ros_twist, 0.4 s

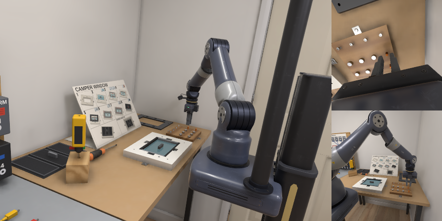R 368 -450 60, -1 -1 -100, 2 -100 1, 20. Base. Camera -28 899 481, 37 -90 -25, -91 -40 11

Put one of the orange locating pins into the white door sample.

twist: {linear: {x: -0.001, y: 0.000, z: -0.028}, angular: {x: 0.02, y: 0.00, z: -0.02}}
gripper: {position: 0.020}
cmd_vel: {linear: {x: 0.000, y: 0.000}, angular: {z: 0.000}}
